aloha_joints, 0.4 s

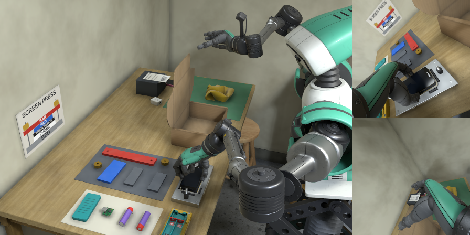R joints 141 51 -103 135 -134 115 -2, 505 -208 359, 95 3 -30, 4 -100 4, 96, tips 15 -12 123, 21 106 124, 4 106 125, -13 107 122, -28 104 102. L joints 111 68 -109 141 48 -73 81, 427 171 36, -2 1 -100, -100 -1 2, 52, tips 15 -13 124, 23 -80 126, 6 -81 125, -10 -42 58, -21 -41 52. Torso joints 188. Base. Camera 195 1113 826, 26 -82 -51, -95 -31 2
[1.931, 1.191, -1.908, 2.453, 0.841, -1.270, 1.411, 0.54, 0.015, -0.013, 0.124, 0.023, -0.080, 0.126, 0.006, -0.081, 0.125, -0.010, -0.042, 0.058, -0.021, -0.041, 0.052, 2.469, 0.886, -1.802, 2.356, -2.336, 2.004, -0.038, 1.00, 0.015, -0.012, 0.123, 0.021, 0.106, 0.124, 0.004, 0.106, 0.125, -0.013, 0.107, 0.122, -0.028, 0.104, 0.102, 0.188, 0.000, 0.000, 0.000]

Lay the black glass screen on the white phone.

[1.921, 1.188, -1.913, 2.450, 0.828, -1.265, 1.417, 0.57, 0.015, -0.012, 0.124, 0.023, -0.081, 0.126, 0.006, -0.082, 0.125, -0.010, -0.042, 0.058, -0.021, -0.041, 0.052, 2.469, 0.887, -1.803, 2.356, -2.336, 2.003, -0.038, 1.00, 0.015, -0.012, 0.123, 0.021, 0.106, 0.124, 0.004, 0.106, 0.125, -0.013, 0.107, 0.122, -0.028, 0.104, 0.102, 0.188, 0.000, 0.000, 0.000]
